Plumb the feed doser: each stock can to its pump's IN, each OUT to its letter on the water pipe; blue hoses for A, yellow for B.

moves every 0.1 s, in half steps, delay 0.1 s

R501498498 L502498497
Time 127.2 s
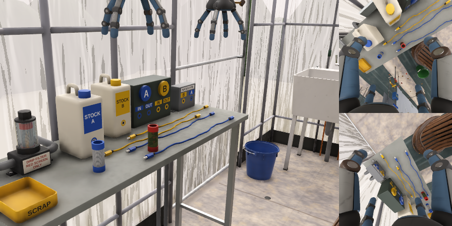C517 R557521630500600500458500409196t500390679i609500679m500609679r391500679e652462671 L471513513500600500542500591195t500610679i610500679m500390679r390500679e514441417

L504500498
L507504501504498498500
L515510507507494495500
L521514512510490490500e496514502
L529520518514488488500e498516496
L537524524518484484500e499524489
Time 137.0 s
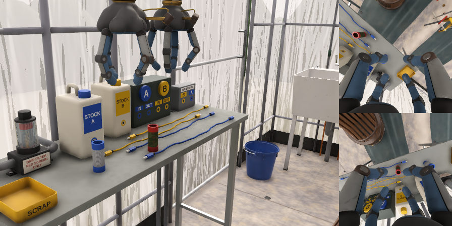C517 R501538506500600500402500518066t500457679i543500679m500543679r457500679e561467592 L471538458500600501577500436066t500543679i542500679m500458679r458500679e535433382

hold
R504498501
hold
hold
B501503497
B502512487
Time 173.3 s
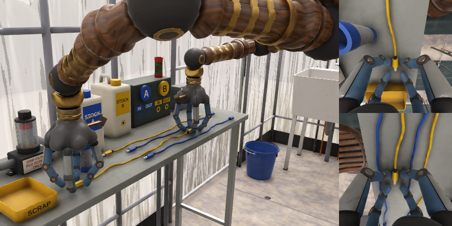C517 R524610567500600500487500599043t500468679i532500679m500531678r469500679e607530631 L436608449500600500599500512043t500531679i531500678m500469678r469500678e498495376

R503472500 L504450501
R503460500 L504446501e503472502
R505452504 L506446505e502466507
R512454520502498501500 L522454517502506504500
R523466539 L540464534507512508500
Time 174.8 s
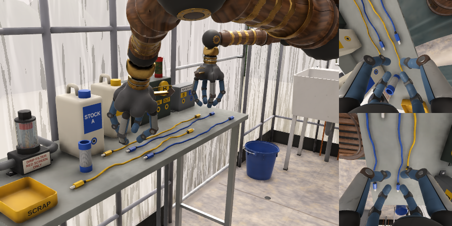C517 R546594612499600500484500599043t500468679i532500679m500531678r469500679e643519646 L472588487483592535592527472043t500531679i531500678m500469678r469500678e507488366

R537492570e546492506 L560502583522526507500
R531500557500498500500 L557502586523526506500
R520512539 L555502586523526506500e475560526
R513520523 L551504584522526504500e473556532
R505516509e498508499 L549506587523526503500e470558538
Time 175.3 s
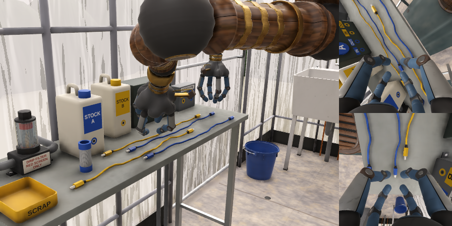C517 R553594627499600499483500598043t500468679i532500679m500531678r469500679e656518647 L487588511488582557580541457043t500531679i531500678m500469678r469500678e502502370

R503504502 L548506588522526502500
L548504588522524502500
L545504589521524499500
L544502590520524498500e465538567
L544502590518522499500e464530571
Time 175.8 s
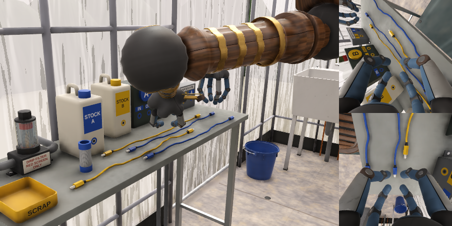C517 R554596628499600500483500599043t500468679i532500679m500531678r469500679e657519647 L500590536503569572569551448043t500531679i531500678m500469678r469500678e494517382

L545502591518522499500e466530575
L544500590517522498500e467522581
L545500589515520497500e468512589
L546500590515520497500e470508593
L546498590514520495500e472500600
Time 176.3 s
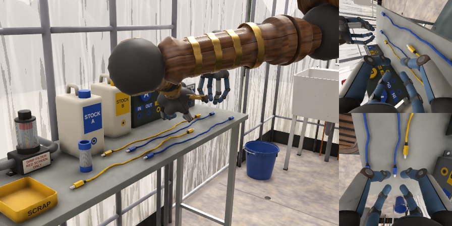C517 R554596628499600500483500599043t500468679i532500679m500531678r469500679e657519647 L513590562520557580559558443043t500531679i531500678m500469678r469500678e485524403

L545498589514518495500e477498604
L545500586512516497500e486516596
L545502581511516496500
L540502572508514496500
L534504560507512498500
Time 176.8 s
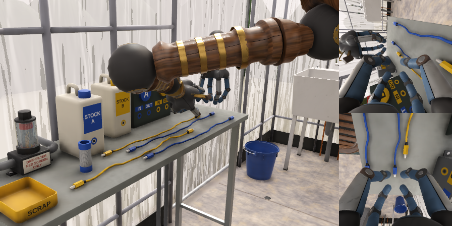C517 R554596628499600500483500599043t500468679i532500679m500531678r469500679e657519647 L525590586536547580551562440043t500531679i531500678m500469678r469500678e480528428

L527508544506508499500
L521510529504504498500e508534535
L510506513e505518519
hold
L500498497
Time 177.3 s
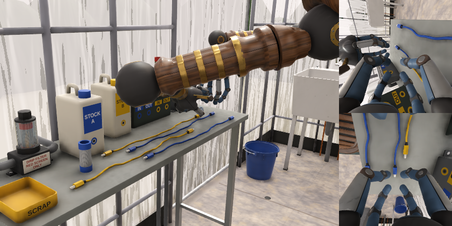C517 R554596628499600500483500599043t500468679i532500679m500531678r469500679e657519647 L531592595541544580549563440043t500531679i531500678m500469678r469500678e482539439

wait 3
R501498496 L503498500
hold
R500498497
hold
hold
R500502497
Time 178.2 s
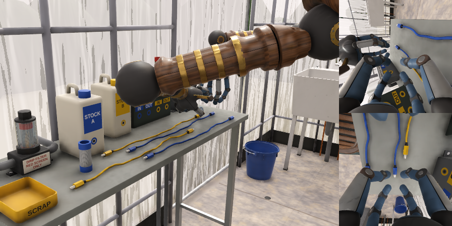C517 R554596628499600500483500599043t500468679i532500679m500531678r469500679e657519647 L531592596541544580549563440043t500531679i531500678m500469678r469500678e482539439

R501520496
R504540495501502498500
R502550497
R501550498e491528495
R501542496e492520497
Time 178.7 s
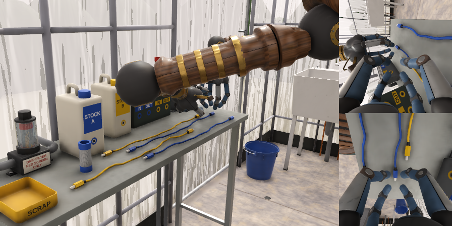C517 R554603628500600500484500599043t500468679i532500679m500531678r469500679e656524647 L531592596541544580549563440043t500531679i531500678m500469678r469500678e482539439

R502532497
R501516498 L502498497
R501504498
hold
hold
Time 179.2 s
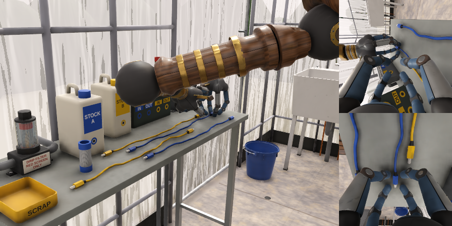C517 R554611628500600500484500599043t500468679i531500679m500531678r469500679e656527646 L531592595541544580549563440043t500531679i531500678m500469678r469500678e482539439

hold
Rt500504500i495500500m500496500r505500500 Lt500499500
Lt500494498i493500497m500507497r507500497
Rt500504500i495500500m500496500r505500500 Lt500498500i499500500m500501500r501500500
Rt500504500i495500500m500496500r505500500 Lt500497499i496500499m500504499r505500499
Rt500504500i495500500m500496500r505500500 Lt500491495i487500494m500513494r513500494
Rt500504500i495500500m500496500r505500500 Lt500501500i501500500m500499500r499500500
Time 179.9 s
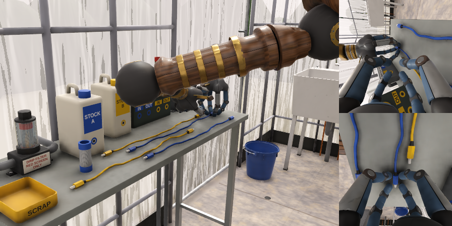C517 R554611628500600500484500599034t500474679i526500679m500527679r474500679e656527646 L531592596541544580549563440037t500528678i528500677m500472678r472500678e482539439

Rt500504500i494500500m500496500r505500500 Lt500497499i495500498m500505498r505500498
Rt500504500i494500500m500496500r505500500 Lt500506503i507500504m500493504r492500504
Rt500499500i500500499m500495500r506500500 Lt500499500i499500500m500501500r501500500
Rm500495500r501500499 Lt500504502i505500503m500495503r494500503
Rm500495500
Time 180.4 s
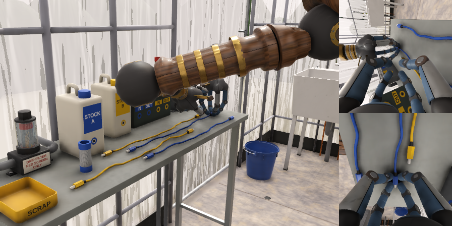C517 R554611628500600500484500599024t500477679i522501680m500521679r480500680e656527646 L531592595541544580549563440032t500526677i525500677m500475677r475500677e482539439

Rt500501500i499499500m500499500r502500499
Rt500508496i488499494m500490494r513500494
Rt500516492i478500488m500480487r523500487
Rt500520489i472500483m499473482r529500482
Rt500517490i475497484m497476484r525502484
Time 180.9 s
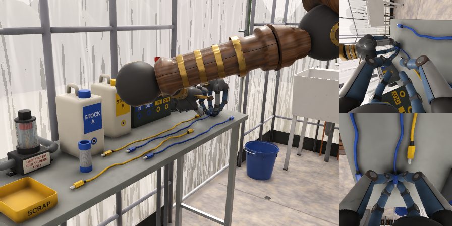C517 R554611628500600500484500599016t500480677i519502677m502515677r485499677e656527646 L531592596541544580549563440037t500529679i528500679m500472679r471500679e482539439

Ri477492485m496479486r521506486
Rr520508487
Ri477490486r520509487
Rm496480487
Ri477489485r520510486
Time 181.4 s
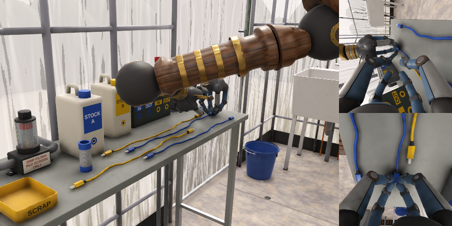C517 R554611628500600500484500599010t500482676i516505676m503512675r489496676e656527646 L531592596541544580549563440037t500529679i528500679m500472679r471500679e482539439

hold
Ri477487485m495480487r520511486
Rt500512493i480486488m494483490r517512489
R501488498t501508495i485486491m494488493r512513492
R501470498500502503500t501509495i484485491r512514492
R502462497505502509500t501509495i484485490
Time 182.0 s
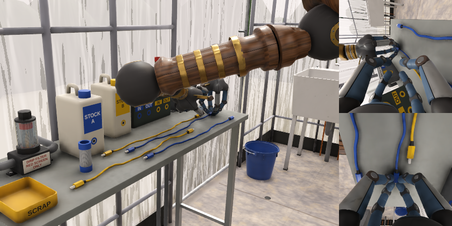C517 R554610628500600500484500599011t500482677i517505677m503512676r489496676e656527646 L531592596541544580549563440037t500529679i528500679m500472679r471500679e482539439

R507468498514500518500t501509495m493488493
R510478497519500525500e546496500
R510486497520500526500e554502499
R510492497520498526500e552514495 L509500507
R508494496519498528500e552520492 L520506523
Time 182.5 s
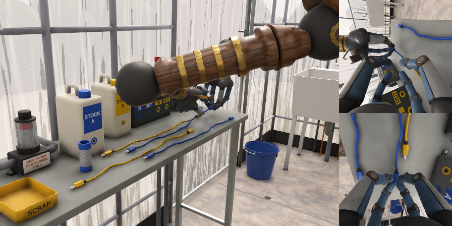C517 R555603628483598513486485598011t500482677i517504677m503512676r489497676e667525647 L531592595541544580549563440037t500529679i528500679m500472679r471500679e482539439

R508494496519500528500t501511494i482485489m492487492r514514491 L529510538
R508492499519500528500t501510495i483485490m492489493r513514492 L534510542
R510492497517500526500t501511494i482485489m491487492r514514491 L532508540e503488558
R508492496519500525500t501510494i483485490m491489493r513514492 L533508539e504486559
R507494495517500521500t501510494 L532512537e507492559
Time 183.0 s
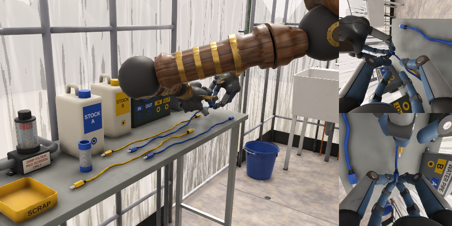C517 R556601629459587529492465593011t500482677i517504677m503512676r489497676e682532644 L538595605541544580549563440037t500529679i528500679m500472679r471500679e482537452

R505494497514500518500t501511493i482484488m491487492r514514490 L528518535e509502553
R502496497510500513500t501510494i483485489m491489493r513513491 L523522529e512514543
Rt502510494m490489493 L518526519e512520530
Rt502510494r513513492 L511520509e510516520
Rt502510494 L504508501
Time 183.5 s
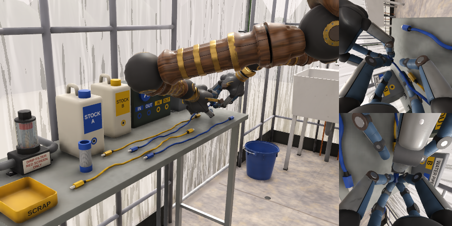C517 R557600629448577538497454589011t500482677i517504677m503512676r489497676e690539640 L545600615541544580549563440037t500529679i528500679m500472679r471500679e484537464

Rt502510494
Rt502510494m490489493
Rt502510494 L502498497
Rt502510494m489489493
Rt502510494
Rt502510494
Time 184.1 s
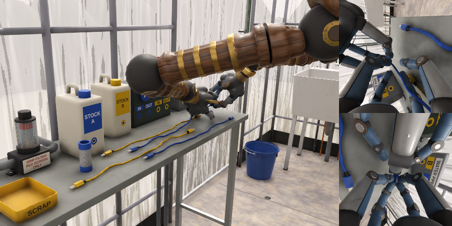C517 R557600629448577538497454589011t500482677i517504677m502512676r489497676e690539640 L545602615541544580549563440037t500529679i528500679m500472679r471500679e485538465

Rt502510494
Rt502510494 L504496495
Rt502510494m489490494
Rt502510494
Rt502510494
Rt502510494
Rt502510494 L504498498t500498500i498500500m500502500r502500500
Rt502510494 L507498501t500495500i496500500m500504500r505500500e505514504
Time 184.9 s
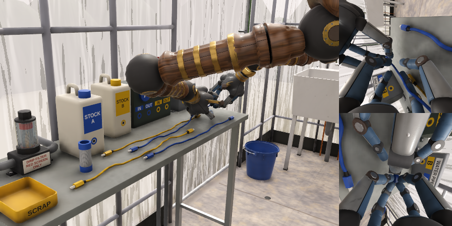C517 R557600629448577538497455589011t500482677i517504677m502513676r489497676e690539640 L545602615541544580549563440037t500529679i528500679m500472679r471500679e484538464

Rt502510494 L511498506i496500500m500505500e509526505
Rt502510494 L511498509t500495500i495500500m500505500r505500500e511528506
Rt503510494 L511496509t500496500i495500500m500505500r505500500e509524507
Rt503510494 L511498509t500495500i495500500m500505500r505500500e509516512
Rt503510494 L508498509t500495500i495500500m500505500r505500500
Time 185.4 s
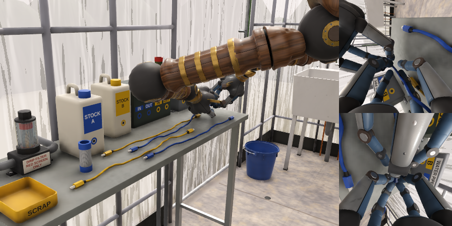C517 R557600629448577538497455589011t500482677i517505677m502513676r489497676e690539640 L547602618541544580549563440023t500521679i522500679m500479679r478500679e486543465

Rt503510494 Lt500495500i495500500m500505500r505500500
Rt503510494 Lt500495500i495500500m500505500r505500500
Rt503510494 L502496497t500495500i499500500m500506500r506500500
Rt503510494 Lt500495500i500500499m500506499r506500499
Rt503510494 Lt500495500m500506499r506500499
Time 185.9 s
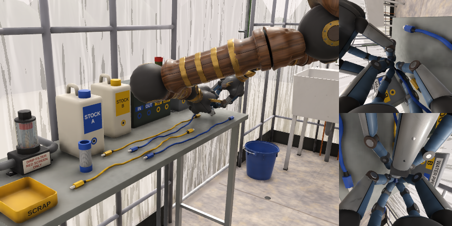C517 R556600629448577538497454589011t500482677i517504677m502513676r489497676e690539640 L548601619541544580549563440008t500513679i517500679m500486680r485500680e487544466

Rt503510494 Lt500495500m499500499r506500499
Rt503510494i484485490 Lt500494500r507500499
Rt503512493i481484488m487487492r516515490 Lt500498499i499500500m499505498r504500498
R501498496499498502500t503514491i478482485m487484489r518516487 Lt500493495i490500496m500514494r512501493
Rt503516490i476482483m488482488r521516485 Lt500492495i489500495m500515494r514501492
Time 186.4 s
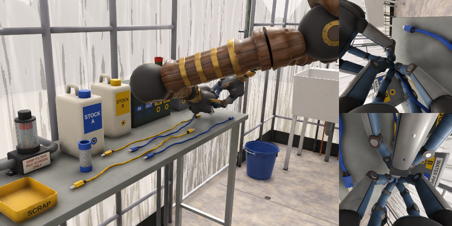C517 R557600629448577538497454589011t500482676i517505677m502513676r489497676e690538640 L548602619541544580549563440003t500510680i517500679m500486679r487499681e487544466

R500496497500500500500t503515490 Lt500492496i493500497m500511495r511500494
Rt503515490m487482488r521517485
Rt503515490
Rt502512494i480489488m495486492r517509489
Rt501504498i493496497m496495498r506504497
Rt500499500i501500500m500501500r499500500
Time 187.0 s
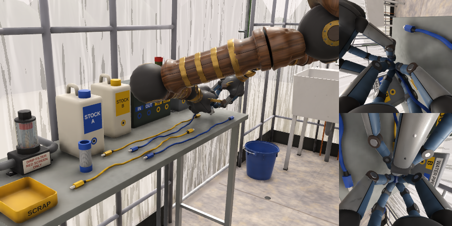C517 R557600629448577537497455589011t500482676i517505676m502512676r489497676e690538640 L547601619541544580549563440003t500510680i513500677m500488680r488500680e487544466

Rr499500500
Rt500498499i501499499m499502499r498501499
Rt500498499i502499499m499502499r498501499
Rt500494500i506498500m499508500r492501500
Rt500487502i513496502m498516502r482503502
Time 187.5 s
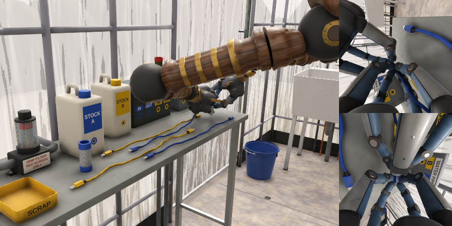C517 R557600629448577537497455589017t500479676i519506677m503516676r486497676e690538640 L548602619541544580549563440003t500510680i513500677m500488680r488500680e487544466

Rt500488502i511496502 Lm500511494r511500494
Rt500494501m499509502r490502502 Lt500491495i494500497m500512494r513500493
Rt500501501 Lt500490494i493500496m500514493r514500492
Rt500502501m499501501 Lt500489494i492500495m500515492r515500491
R502498497r499500501 Lt500488493i491500494m500516491r516500490
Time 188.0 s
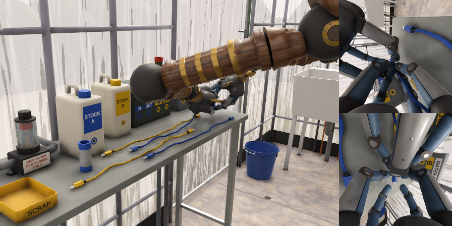C517 R556600629448577537497455589044t500467678i531501678m501531678r469500678e690538640 L548602619541544580549563440003t500510680i513500677m500488680r488500680e487544467

R511490496i500499500 Lt500487493i490500495m500517491r517500490
R520480498 Lt500486492i491500494m500518489r518500489
R530472503e530476498 Li490500494m500519489r519500488
R537472511e539472495 Lt500485491i489500493m500520488r521500487
R539476518e546470493 L501498493t500484490i488500492m500521487r522500486
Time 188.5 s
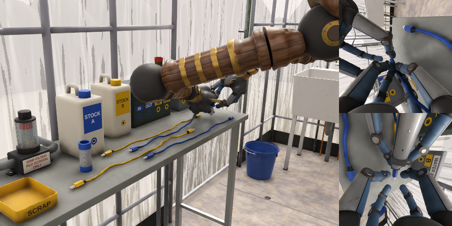C517 R560597629448577537497455589044t500468679i532500678m500531679r468500679e695536640 L548602619541544580549563440002t500510680i510500676m500488680r488500680e487544467

R538478520e543470491 L497496490t500483490i487500492m500522486r523499486
R530480521494502501500 L499488492500494500500i486500491m500524486r524499485e503518487
R519484518488502499500 L503478492500488500500t500482489i485500490m500525484r525499484e513550477
R515486517486504499500 L505474494503484500500t500481488i484500489m500526483r526499482e525576471
R509488515480504500500 L503480500503478500500t500480488i483500489m500527483r527499482e543598475
